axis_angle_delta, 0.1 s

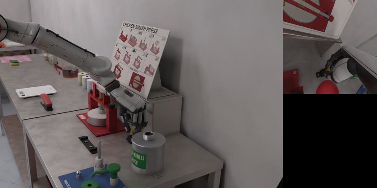R 732 -93 63, 0 0 -100, 72 -69 0, 10, tips 21 49 177, 34 80 178, 9 80 178, -14 57 94, -30 55 85. Base. Camera 186 -1100 615, 47 82 -33, 87 -49 2

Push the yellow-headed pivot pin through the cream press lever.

position: 0.0 0.0 0.0; gripper: 0.0; thumb: 0.1 1.6 -0.5; index: -0.2 -0.7 -0.3; middle: 0.0 -0.7 -0.4; ring: 0.0 0.0 -0.4; little: 0.1 0.0 -0.4
base: 0.0 0.0 0.0
